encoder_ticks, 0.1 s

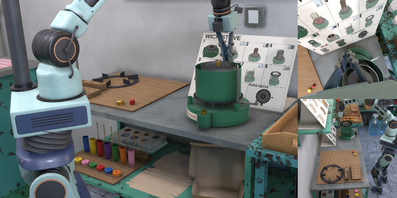R joints -25 45 -25 71 28 57 -35, 682 153 1067, 21 13 -97, 51 -86 0, 10. Torso joints 427. Base. Camera -43 -1182 1408, 27 91 -31, 95 -30 -5
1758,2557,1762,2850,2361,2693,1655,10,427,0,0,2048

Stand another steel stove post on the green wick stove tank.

1759,2561,1764,2849,2363,2691,1656,0,427,0,0,2048
